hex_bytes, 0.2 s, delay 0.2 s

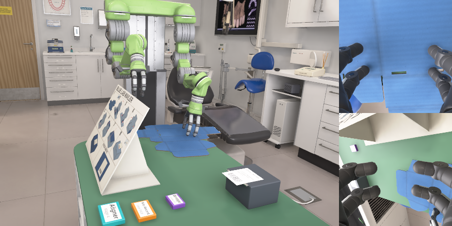R -123 241 1135, 10 83 -55, -15 56 81, 43, tips 18 -30 131, 18 30 131, -18 30 131, -18 -30 131. L 114 450 1292, -19 98 -4, -13 2 99, 89, tips 18 52 147, 18 -53 147, -18 -48 147, -18 60 146. Base. Camera 1216, 1 27 96, 100 -3 0

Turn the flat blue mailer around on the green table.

7D079C80B8007EE7EAA7F80080080080080080080080080080080080083F7E065F7DA81C79F6EF80076F7D58008877E78008CF795800777807800800800
